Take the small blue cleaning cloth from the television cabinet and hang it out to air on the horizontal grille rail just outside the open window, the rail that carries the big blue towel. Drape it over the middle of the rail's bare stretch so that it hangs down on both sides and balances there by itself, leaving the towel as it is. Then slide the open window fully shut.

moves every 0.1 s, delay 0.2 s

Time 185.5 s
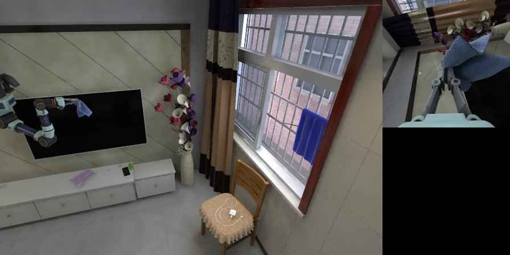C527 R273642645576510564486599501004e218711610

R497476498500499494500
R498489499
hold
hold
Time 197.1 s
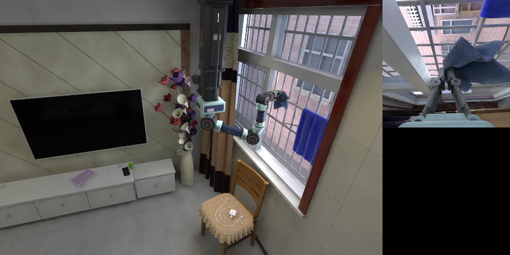C527 R671624640575500566500600500004e621700603

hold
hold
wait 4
R508500507
R517499515
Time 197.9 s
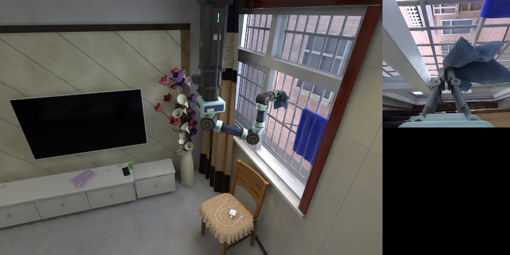C527 R671624640575500566500600500004e621700603

R526498524
R533498529
R537498532
R537497532
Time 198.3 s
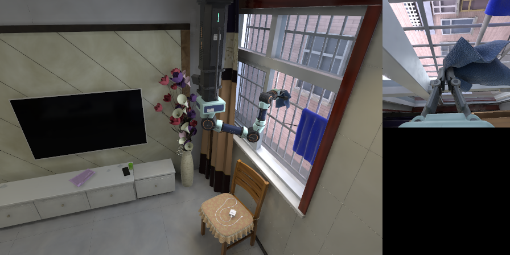C527 R680624647575501567500600499004e622699609

R537497533
R538498533
R538498533
R537498532
